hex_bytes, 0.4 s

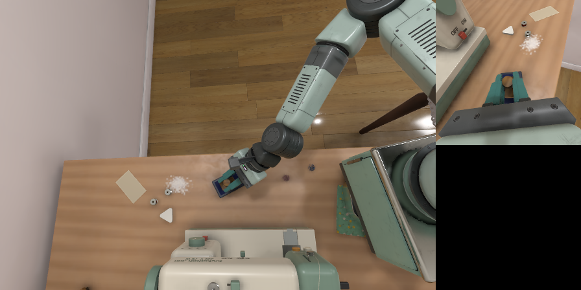R -47 653 37, -65 65 -40, -53 0 85, 22. Camera 710, -11 97 23, 99 11 0

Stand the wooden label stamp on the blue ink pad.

7FE7FB80F80080080078F
